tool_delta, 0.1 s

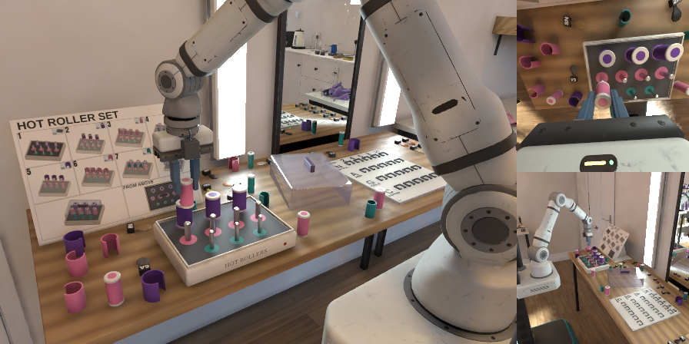R -142 353 696, 0 100 1, 84 0 54, 28. Base. Camera 533, 1 41 91, 100 -3 0

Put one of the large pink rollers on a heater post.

R497496519500500500490
